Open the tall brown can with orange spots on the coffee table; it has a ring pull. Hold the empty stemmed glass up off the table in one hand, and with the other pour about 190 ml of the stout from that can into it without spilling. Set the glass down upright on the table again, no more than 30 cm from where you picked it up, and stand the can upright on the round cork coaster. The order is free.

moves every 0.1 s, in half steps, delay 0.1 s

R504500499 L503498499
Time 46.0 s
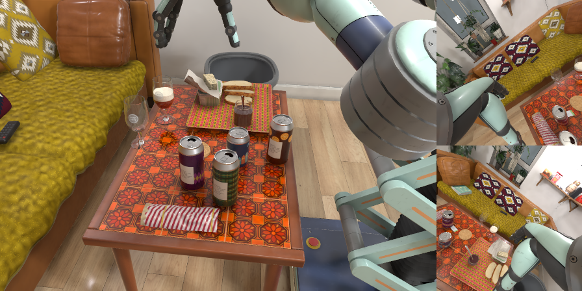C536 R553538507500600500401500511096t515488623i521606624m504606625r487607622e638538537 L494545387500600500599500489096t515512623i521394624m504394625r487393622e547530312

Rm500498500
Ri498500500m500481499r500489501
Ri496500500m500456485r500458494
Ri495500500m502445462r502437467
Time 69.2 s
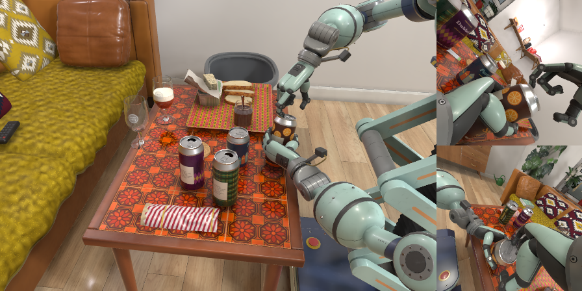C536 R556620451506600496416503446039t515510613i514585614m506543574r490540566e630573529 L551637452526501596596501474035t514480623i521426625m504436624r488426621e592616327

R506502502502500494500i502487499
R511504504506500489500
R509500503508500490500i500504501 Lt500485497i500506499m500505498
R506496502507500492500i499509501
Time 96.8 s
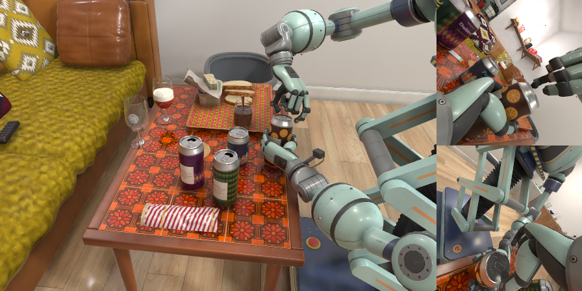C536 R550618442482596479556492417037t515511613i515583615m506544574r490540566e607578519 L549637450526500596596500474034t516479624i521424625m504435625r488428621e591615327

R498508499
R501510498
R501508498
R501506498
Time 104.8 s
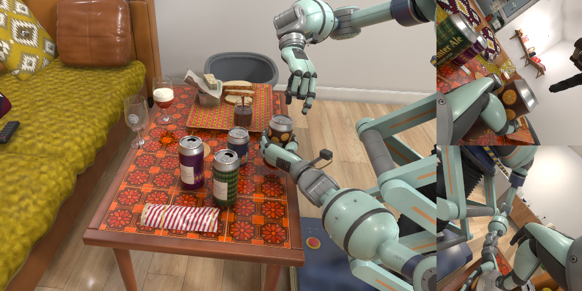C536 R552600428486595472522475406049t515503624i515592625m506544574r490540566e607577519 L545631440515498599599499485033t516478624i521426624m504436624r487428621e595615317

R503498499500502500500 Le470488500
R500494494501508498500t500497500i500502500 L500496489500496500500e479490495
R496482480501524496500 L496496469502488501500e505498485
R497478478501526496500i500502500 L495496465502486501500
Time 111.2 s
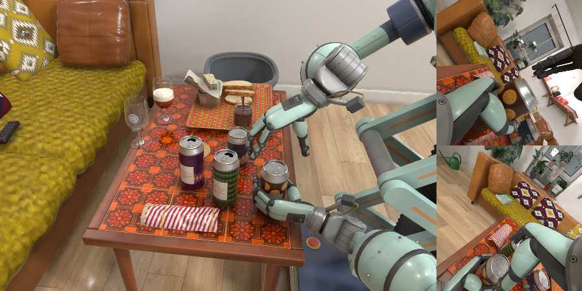C536 R536609391500600501400500495096t515488623i521604625m503606625r487607621e578594466 L533637401467488594594495533032t515477623i521425625m503436625r488429621e606612298

L503500499
hold
hold
L500496500
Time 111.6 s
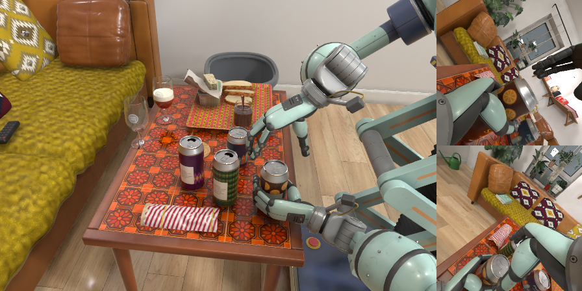C536 R536609391500600501400500495096t515488623i521604625m503606625r487607621e578594466 L534637401467489594594496533032t516478623i521425625m503436625r488429621e606612298

hold
hold
L502498501
L502496501
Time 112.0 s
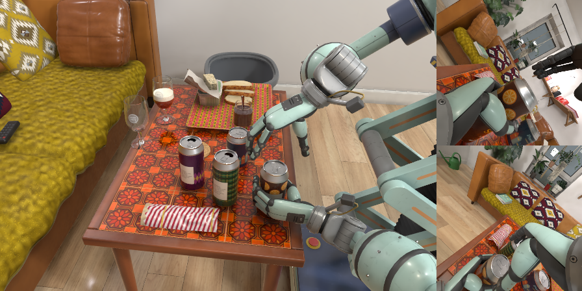C536 R536609391500600501400500495096t515488623i521604625m503606625r487607621e578594466 L533637401466489594594495533032t516477623i521425625m503436625r488429621e606612298

hold
hold
hold
R503504499e497496508 L503498499t499491499i500504500m501503499r500501500
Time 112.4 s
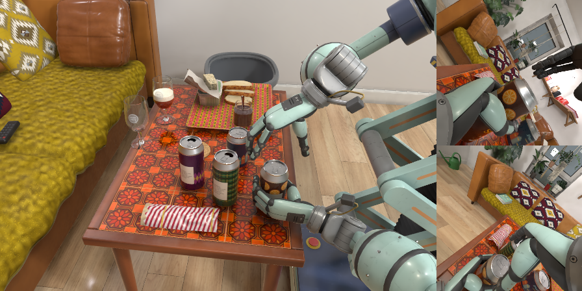C536 R536609391500600501400500495096t515488623i521604625m503606625r487607621e578594466 L533637401467489594594495533032t515477623i521425625m503436625r488429621e606612298

R503512499e495492513 Lt500498500i500501500m500501500
R504522499e496492518 Lt500501500i500499500m500499500r500499500
R504532499i500501500e504498514
R505538498e511508510 Lt500499500i500499500m500499500r500499500
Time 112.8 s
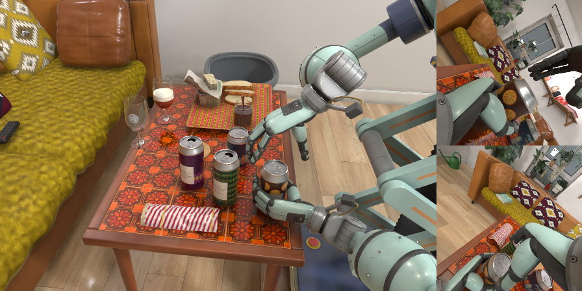C536 R537613391500600501400500495096t515488623i521604625m503606625r487607621e578593468 L533637401467489594594495533036t515480624i521424625m503435625r488428621e606612298

R505538498t500502500i500499500m501498500r500498500 Lt500499500i500499500m500499500r500499500
R504534499t500504501i500498501 Lt500502500i500497500m500496500r500496500
R503532499i500498501m500497500r500496500 Lt500507500i500492500m500489500r500491500
R503526499 Lt500513500i500487500m500484500r500488501
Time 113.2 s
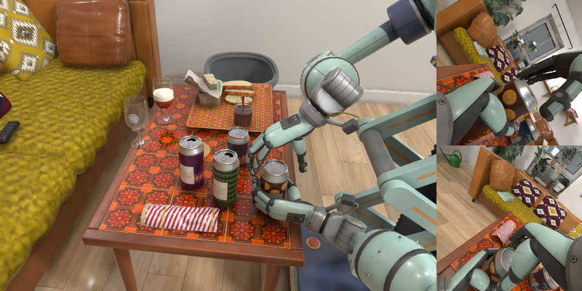C536 R537622390500600501400500495096t515491624i521603625m504604625r487604621e581596469 L533637401467489594594495533044t515483624i521420625m503430625r488423621e606612298

R503520499t500502500i500498500m500498500r500497500 Lt500515500i500488500m500482500r500487501
R503516499t500501500m500498500r500499500 Lt500513500i500489500m500485500r500489501
R502510501 Lt500510500i500491500m501487500r500490500
Ri500504499 Lt500510500i500493501m501488500r500490500
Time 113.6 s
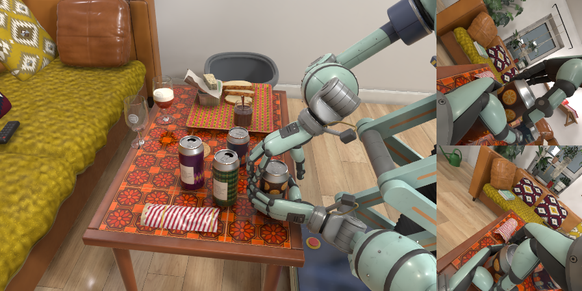C536 R537626390500600501400500495092t515493624i521598627m504602625r487602621e582598469 L533637401467489594594495533075t515498624i521406625m503411625r488410622e606612298

Lt500510500i500493500m500489500r500489500
Ri500504499 Lt500510499i500495500m500489500r500491500
Ri500500499 Li500495499m500492500r500492500
Ri500499500
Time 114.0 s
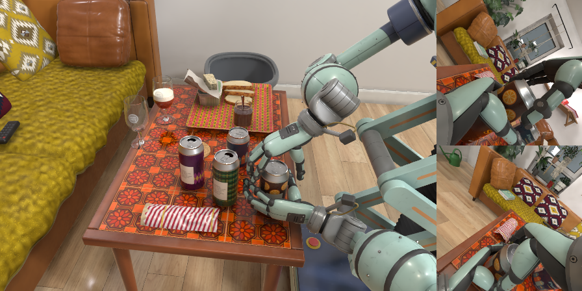C536 R537626390500600501400500495094t515492624i521602626m504601625r487602621e583598470 L533637401467489594594495533096t515511623i521396625m504397625r488397622e606612298

hold
L500498500
L500500500
hold
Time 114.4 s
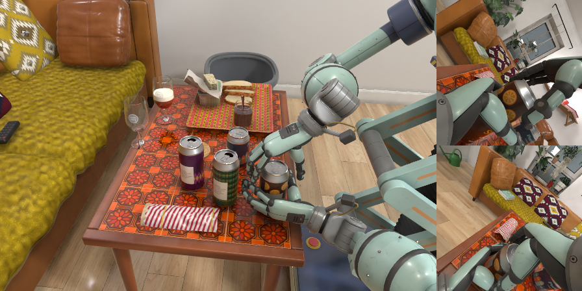C536 R537626390500600501400500495094t515492624i521601625m504601625r487602621e582598470 L533637401467489594594495533096t515512623i521394624m504394625r487393622e606612298

hold
hold
Rt500506501i500497500m500496500r500496500
Rt500507501i500495500m500495500r500494500
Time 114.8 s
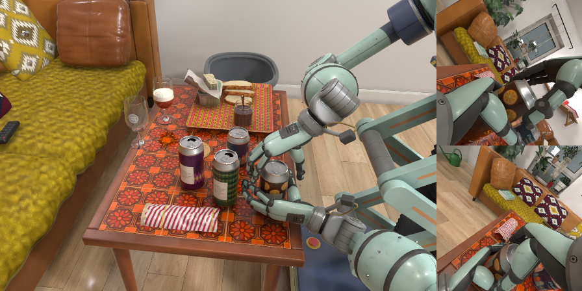C536 R537626390500600501400500495092t515493624i521600626m504600625r487601621e582598470 L533637401467489594594495533096t515513623i521394624m504394625r487393622e606612299

Rm500495500
Rt500504500i500496500m500495500r500494500
Rt500503500i500496500m500495500r500494500
Rt500503500i500496500m500495500r500494500
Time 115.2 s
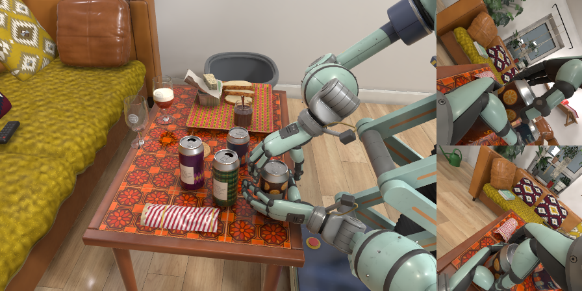C536 R537626390500600501400500495078t515500625i521594626m504593625r487593621e582598470 L533637401467489594594495533096t515513623i521394624m504394625r487393622e606612299

Rt500504500i500496500m500495500r500494500
Ri500496500m500495500r500494500
Rt500503500i500496500m500495500r500495500
Rt500503500i500496500m500495500r500495500
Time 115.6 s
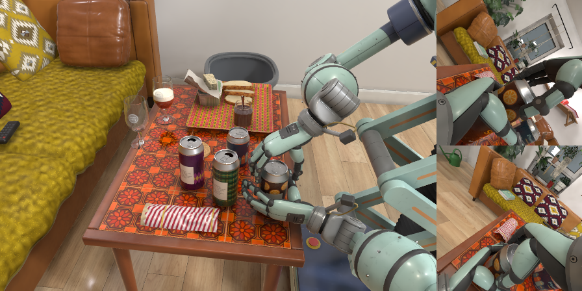C536 R537626390500600501400500495070t515504625i521589626m504588625r487586621e582598470 L533637401467489594594495533096t515513623i521394624m504394625r487393622e606612299

Rt500503500i500496500m499500500r500495500
Rt500503500i500496500m500501500r500495500
Rt500504500i500496500r500495500
Ri500496500r500501500
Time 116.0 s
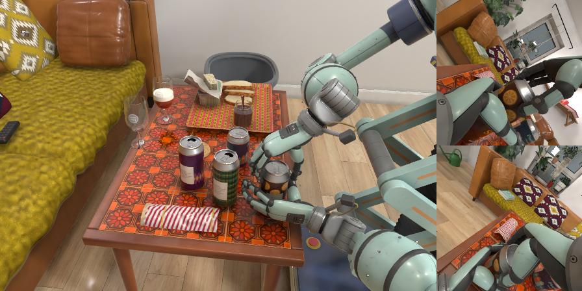C536 R537626390500600501400500495064t515507625i521584626m504587625r487581621e582598470 L533637401467489594594495533096t515513623i521394624m504394625r487393622e606612299

Rt500504500i500496500r500501500
Rt500504500i500495500
Rt500504500i501500500
Rt500504500i500498500m500498500r500499500
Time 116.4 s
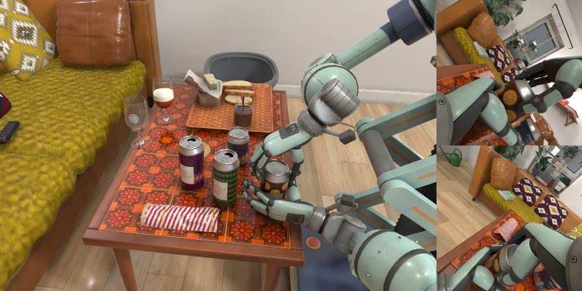C536 R537626390500600501400500495059t515510625i521582626m504588625r487582621e582598470 L533637401467489594594495533096t515513623i521394624m504394625r487393622e606612299

Rt501510499i500494499m500496500
Rt501515499i499490499m500495500r500498500
Rr501497500
Rt501516498i500489499m500494499
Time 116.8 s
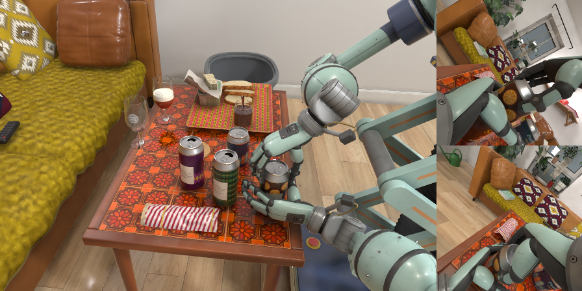C536 R537626390500600501400500495056t515512625i521581625m504586625r487582621e582598470 L533637401467489594594495533096t515513623i521394624m504394625r487393622e606612299

Ri500488499
Rt500515498r500497500
hold
R503496499
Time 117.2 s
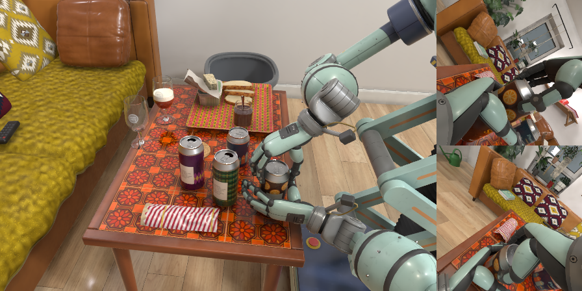C536 R537626390500600501400500495055t516512625i521580625m504585625r487581622e582598470 L533637401467489594594495533096t515513623i521394624m504394625r487393622e606612299

R503492499 L503500499499504502500
R503490499500494500500 L505502498499506502500t500499500
R503492499500482500500 L506500496497508501500
R504494501500468500500 L505498498496510501500m500501500r500501500
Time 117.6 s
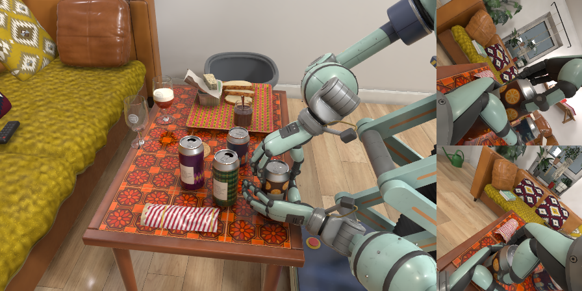C536 R537626390500600501400500491055t516512625i521580625m504585625r487581622e582597470 L534638401469489595595496530096t515512623i521394624m504394625r487393622e605611298

R506496502500460500500e494478542 L504496499496514501500
R508496503500454500500 L504498499496514501500i500501500
R506496502500448500500 L503498497495514502500
R506496502498442499500 L505496498495514502500t500499500r500501500
